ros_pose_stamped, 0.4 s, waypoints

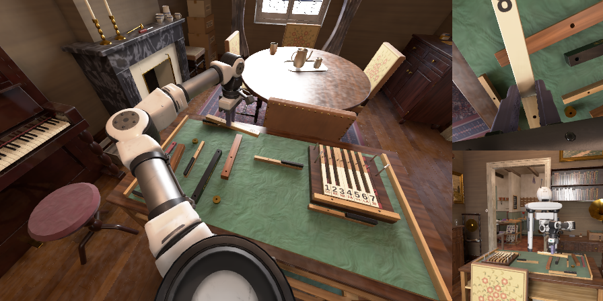R 810 -30 143, 0 0 -100, -87 50 0, 21. Base. Head -1 47. Camera 249 -1 572, 68 -1 -74, -2 -100 0
pose: {position: {x: 0.8097, y: -0.0298, z: 0.1429}, orientation: {x: 0.502, y: -0.865, z: -0.002, w: 0.001}}
gripper: {position: 0.0214}
base: {forward: 0.0000, left: 0.0000, turn_left: 0.000}
head: {pan: -0.018, tilt: 0.829}

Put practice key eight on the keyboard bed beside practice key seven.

pose: {position: {x: 0.7533, y: -0.1635, z: 0.1429}, orientation: {x: 0.344, y: -0.939, z: 0.001, w: 0.001}}
gripper: {position: 0.0000}
head: {pan: -0.015, tilt: 0.827}
